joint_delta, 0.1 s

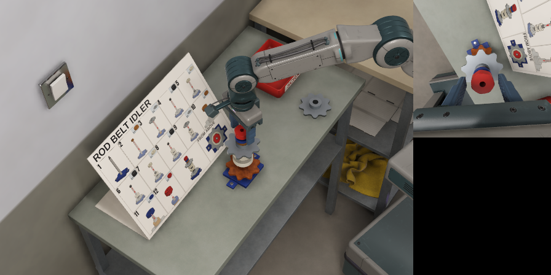R joints -52 43 5 62 -4 76 152, 429 516 186, 1 0 -100, 100 -9 1, 58. Torso joints 454. Camera -399 1219 1621, 49 -35 -80, -64 -76 -6

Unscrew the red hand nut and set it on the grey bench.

R500499500503500499500466
